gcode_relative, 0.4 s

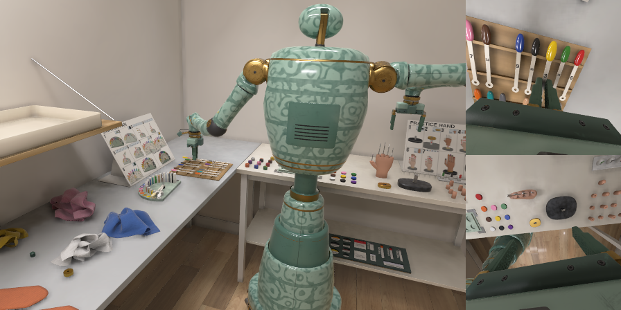R 319 -439 292, 0 0 -100, 0 -100 0, 110. L 282 608 47, 1 1 -100, 100 -6 1, 7. Base. Camera -1342 18 654, 92 21 -32, 23 -97 2

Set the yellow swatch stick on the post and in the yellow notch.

T2 G91 G1 X-56.1 Y5.9 Z56.0 A0.3 B-0.2 C11.8 S6.1
